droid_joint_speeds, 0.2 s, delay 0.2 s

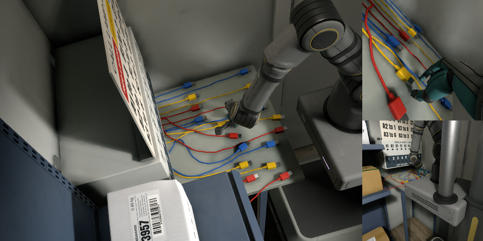R joints 6 27 1 130 -66 42 145, 368 -131 855, 0 0 -100, -2 -100 0, 15, tips 13 20 104, 13 58 105, 6 37 62. Torso joints 579. Base. Camera 509 484 1883, 2 -55 -84, -96 23 -17

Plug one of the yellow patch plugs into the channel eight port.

[0.05, -0.12, 0.03, -0.03, 0.14, 0.07, -0.21, 0.82, 0.000, 0.000, 0.000, 0.000, 0.000, 0.000, 0.000, 0.000, 0.000, 0.000, 0.000, 0.000, 0.00]
